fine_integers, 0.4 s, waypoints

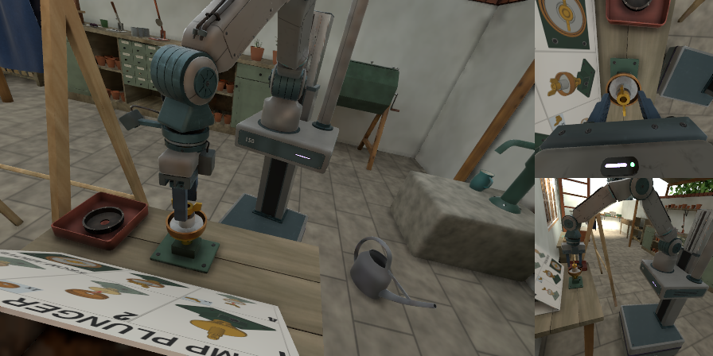R 630 -2 130, 1 0 -100, -95 -32 -1, 50. Base. Camera 929 217 424, -83 -21 -51, -34 93 17
63044,-153,13037,-25527,18240,-57,4994,0,0,0

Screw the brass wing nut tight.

62722,-2242,13735,-26103,17398,-64,4994,-11,0,-4
